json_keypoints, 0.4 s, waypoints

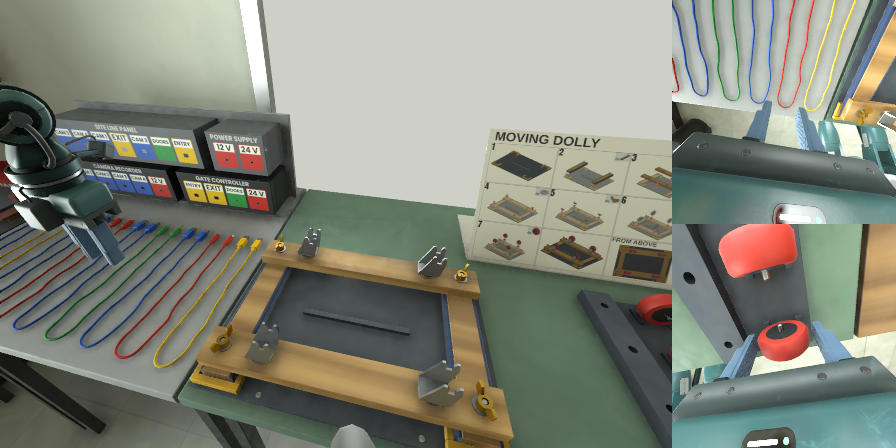R 195 -527 31, 0 0 -100, -18 -98 0, 76. L 418 380 165, 0 0 -100, -25 -97 -1, 34. Base. Camera 116 4 459, 80 4 -60, 5 -100 0
{"right": {"points": [194.7, -526.6, 151.3, 203.6, -479.5, 31.3, 186.1, -573.5, 31.2]}, "left": {"points": [418.0, 379.9, 285.4, 411.5, 354.3, 165.3, 425.3, 406.7, 165.5]}, "base": [0.0, 0.0, 0.000]}

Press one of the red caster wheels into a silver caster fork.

{"right": {"points": [194.8, -526.8, 149.7, 200.1, -499.4, 29.7, 190.0, -554.1, 29.7]}, "left": {"points": [418.1, 380.3, 285.1, 411.6, 354.7, 165.0, 425.4, 407.0, 165.2]}, "base": [-0.1, 0.0, 0.000]}
